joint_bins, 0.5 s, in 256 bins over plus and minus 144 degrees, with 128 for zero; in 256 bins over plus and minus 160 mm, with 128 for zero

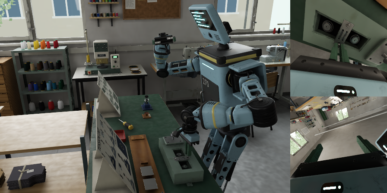R joints 76 33 -24 123 -85 51 13, 367 -47 1433, 20 98 6, -97 19 13, 110. L joints 84 76 -94 121 78 -76 -122, 338 370 939, -1 -1 -100, 20 -98 1, 8. Torso joints 512. Base. Camera 701 1368 1619, -14 -93 -34, -99 16 -2

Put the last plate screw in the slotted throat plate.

128 128 128 128 128 128 128 254 127 128 128 128 127 128 128 0 128 128 128 128
